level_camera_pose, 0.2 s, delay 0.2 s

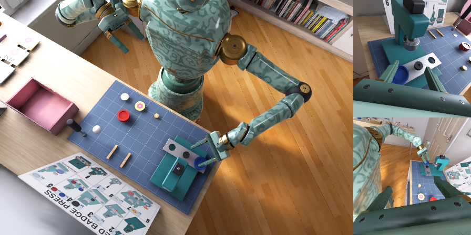R -112 675 554, 70 48 -53, -39 -36 -85, 110. L 155 879 168, -74 60 -29, -37 -1 93, 68. Base. Camera 1815, 7 93 35, 100 -8 0
R472669389570548447461464415110 L539720292426560471463499593068 B500500500

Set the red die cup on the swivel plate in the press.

L520722307421559487482498598071
